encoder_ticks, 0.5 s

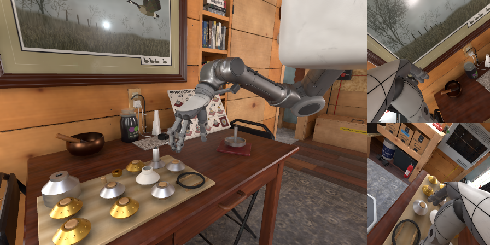R joints 27 35 -50 130 55 -75 -14, 418 -27 153, -1 0 -100, 0 100 0, 100, tips 9 -6 134, 26 110 136, 6 111 135, -11 43 71. L joints 81 57 -39 113 70 -105 65, 646 193 603, 0 0 -100, -100 0 0, 104, tips 9 10 133, 25 -112 135, 7 -113 135, -11 -113 131. Torso joints 816. Camera 25 315 351, 76 -60 -25, -62 -79 0
2351,2442,1476,3531,2679,1191,1889,100,9,-6,134,26,110,136,6,111,135,-11,43,71,2974,2691,1604,3333,2849,850,2782,104,9,10,133,25,-112,135,7,-113,135,-11,-113,131,816

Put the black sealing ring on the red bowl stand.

2287,2416,1430,3411,2621,1287,1784,100,9,-8,133,26,110,135,6,110,136,-11,44,70,2973,2691,1604,3334,2849,850,2782,104,9,10,133,25,-112,135,7,-113,135,-11,-113,131,817
